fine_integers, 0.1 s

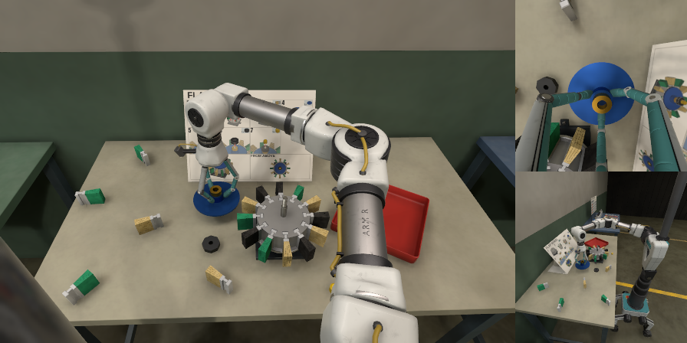R 613 -2 67, -1 0 -100, 86 -52 0, 36, tips 0 -23 198, 22 12 199, -20 12 199. Base. Camera -2 -86 752, 72 -4 -69, -5 -100 1
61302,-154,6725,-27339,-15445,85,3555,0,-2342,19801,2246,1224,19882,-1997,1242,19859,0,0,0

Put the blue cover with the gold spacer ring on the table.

61309,-141,3346,-27333,-15437,47,2027,0,-447,19205,-723,-414,18682,619,-150,18854,-3,8,-1
